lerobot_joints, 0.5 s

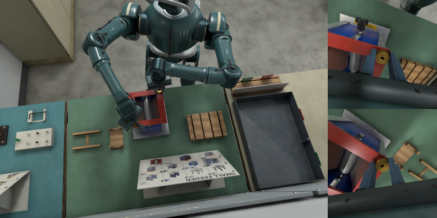R joints 121 15 -125 66 -52 81 155, 558 -117 209, 0 0 -100, 89 -45 0, 27. L joints 106 12 -85 101 -74 95 -69, 366 -23 208, 1 1 -100, -36 93 1, 27. Torso joints 406. Base. Camera 840 71 1209, -35 -5 -93, -14 99 0
{"right_j1.pos": 121.4, "right_j2.pos": 14.6, "right_j3.pos": -125.3, "right_j4.pos": 66.2, "right_j5.pos": -51.5, "right_j6.pos": 81.5, "right_j7.pos": 155.4, "right_grip.pos": 24, "left_j1.pos": 105.7, "left_j2.pos": 12.0, "left_j3.pos": -85.4, "left_j4.pos": 100.7, "left_j5.pos": -73.7, "left_j6.pos": 95.2, "left_j7.pos": -69.1, "left_grip.pos": 24, "t1.pos": 406.0, "forward.pos": 0.0, "left.pos": 0.0, "turn_left.pos": 0.0}

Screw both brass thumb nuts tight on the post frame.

{"right_j1.pos": 121.7, "right_j2.pos": 14.4, "right_j3.pos": -126.0, "right_j4.pos": 66.1, "right_j5.pos": -50.9, "right_j6.pos": 81.2, "right_j7.pos": 160.2, "right_grip.pos": 0, "left_j1.pos": 105.4, "left_j2.pos": 12.0, "left_j3.pos": -85.0, "left_j4.pos": 100.8, "left_j5.pos": -74.1, "left_j6.pos": 95.5, "left_j7.pos": -72.9, "left_grip.pos": 0, "t1.pos": 406.0, "forward.pos": 0.0, "left.pos": 0.0, "turn_left.pos": 0.0}
